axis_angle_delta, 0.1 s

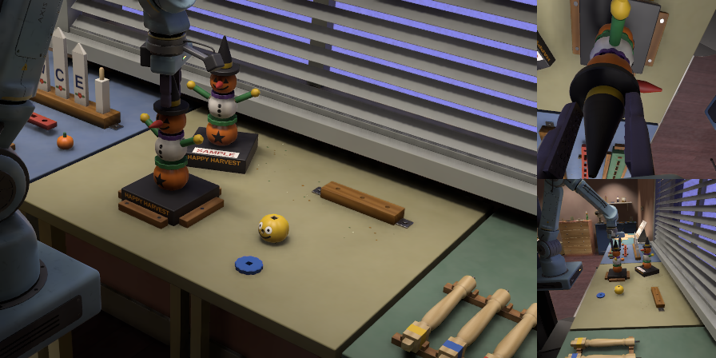R 464 9 215, 0 0 -100, -92 -38 0, 41. Camera -616 -949 817, 73 50 -46, 58 -81 5

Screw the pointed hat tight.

position: 0.5 -0.7 0.0; rotation: 0.00 0.00 1.00 25.5
